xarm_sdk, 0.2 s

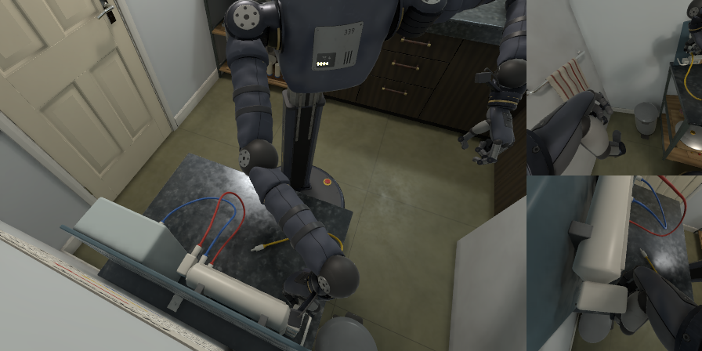R 672 -196 120, 44 9 -90, -72 -57 -40, 0, tips 12 38 104, 18 60 108, 7 46 62, -10 44 56, -22 42 51. L 379 329 229, 8 -41 -91, -100 0 -9, 20, tips 17 -23 106, 17 -71 108, 6 -44 74, -10 -40 66, -22 -39 59. Base. Camera 763 -276 855, -56 6 -83, 15 99 -4
right.set_servo_cartesian([671.8, -196.4, 119.7, -155.7, -10.7, -56.5])
right.set_gripper_position(0)
right.move_thumb(12.2, 38.2, 103.9)
right.move_index(18.1, 59.7, 107.9)
right.move_middle(6.7, 45.7, 62.1)
right.move_ring(-9.9, 43.5, 55.5)
right.move_little(-21.9, 41.8, 50.7)
left.set_servo_cartesian([379.2, 329.2, 228.9, -174.5, -24.0, -92.4])
left.set_gripper_position(176)
left.move_thumb(16.7, -22.6, 106.4)
left.move_index(16.8, -71.2, 107.5)
left.move_middle(6.3, -43.6, 74.3)
left.move_ring(-9.8, -40.0, 66.1)
left.move_little(-21.5, -39.2, 59.2)
base.move(0.0, 0.0, 0.0)

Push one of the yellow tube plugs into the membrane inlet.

right.set_servo_cartesian([671.4, -199.3, 121.1, -154.9, -12.4, -52.5])
right.move_thumb(21.8, 61.4, 86.7)
right.move_index(25.6, 30.2, 85.6)
right.move_middle(6.7, 45.7, 62.2)
right.move_ring(-10.0, 43.6, 55.4)
right.move_little(-22.2, 41.6, 50.9)
left.set_servo_cartesian([381.0, 328.2, 228.3, -174.6, -23.9, -92.4])
left.set_gripper_position(177)
left.move_thumb(16.7, -22.7, 106.4)
left.move_index(16.9, -71.1, 107.6)
left.move_middle(6.3, -43.3, 74.4)
left.move_ring(-9.9, -40.1, 65.8)
left.move_little(-21.2, -39.4, 59.0)
base.move(-0.1, 0.0, 0.0)
